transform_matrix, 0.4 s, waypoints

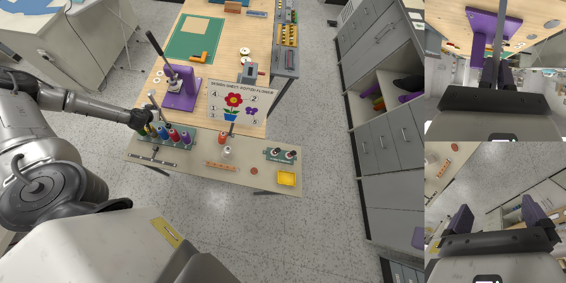R 384 -347 603, 0 0 -100, 0 -100 0, 94. L 349 541 234, 63 33 -71, -46 89 0, 13. Base. Head 39 69. Camera 203 35 894, 28 23 -93, 63 -77 0
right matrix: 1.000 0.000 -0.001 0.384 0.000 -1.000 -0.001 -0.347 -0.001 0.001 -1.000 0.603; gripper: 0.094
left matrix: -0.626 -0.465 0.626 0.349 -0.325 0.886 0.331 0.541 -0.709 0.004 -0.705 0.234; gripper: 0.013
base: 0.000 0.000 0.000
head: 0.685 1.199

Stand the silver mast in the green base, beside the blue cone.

right matrix: 1.000 0.000 -0.001 0.384 0.000 -1.000 0.000 -0.347 -0.001 0.000 -1.000 0.603
left matrix: -0.627 -0.466 0.624 0.349 -0.327 0.885 0.332 0.541 -0.707 0.004 -0.708 0.222; gripper: 0.000
